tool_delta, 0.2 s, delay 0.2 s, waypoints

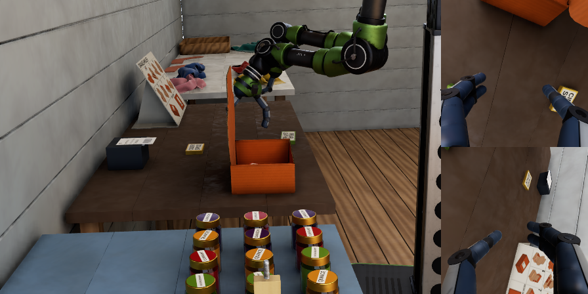R 108 391 2191, -68 59 -44, -50 -81 -33, 42, tips 0 -30 145, 12 29 147, -12 29 147. L 67 448 1859, -4 99 -12, -99 -6 -16, 94, tips 0 56 145, 12 -55 147, -12 -55 147. Base. Camera 1326, -1 27 96, 100 5 0

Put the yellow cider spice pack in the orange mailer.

R501500500500500499501t500501500i500500500m500500500 L435626512503495515499t500500500i500500500m500500500 B500500500
